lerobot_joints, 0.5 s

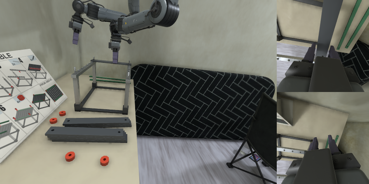R joints -17 4 2 114 14 -86 -14, 373 -312 302, 20 -10 -98, -1 -100 10, 36. L joints 1 -3 -76 82 1 -85 52, 137 -149 215, 0 0 -100, -39 -92 0, 48. Torso joints 758. Base. Camera 393 688 381, -44 -80 -40, -89 44 12
{"right_j1.pos": -16.8, "right_j2.pos": 4.3, "right_j3.pos": 1.7, "right_j4.pos": 114.3, "right_j5.pos": 13.9, "right_j6.pos": -86.1, "right_j7.pos": -14.0, "right_grip.pos": 39, "left_j1.pos": 0.5, "left_j2.pos": -2.9, "left_j3.pos": -76.2, "left_j4.pos": 82.4, "left_j5.pos": 1.3, "left_j6.pos": -85.2, "left_j7.pos": 51.9, "left_grip.pos": 51, "t1.pos": 757.8, "forward.pos": 0.0, "left.pos": 0.0, "turn_left.pos": 0.0}

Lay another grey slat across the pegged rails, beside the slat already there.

{"right_j1.pos": -16.8, "right_j2.pos": 4.3, "right_j3.pos": 1.7, "right_j4.pos": 114.3, "right_j5.pos": 13.9, "right_j6.pos": -86.1, "right_j7.pos": -14.0, "right_grip.pos": 39, "left_j1.pos": 0.1, "left_j2.pos": -0.6, "left_j3.pos": -75.1, "left_j4.pos": 87.3, "left_j5.pos": 1.0, "left_j6.pos": -87.8, "left_j7.pos": 51.1, "left_grip.pos": 57, "t1.pos": 757.7, "forward.pos": 0.0, "left.pos": 0.0, "turn_left.pos": 0.0}
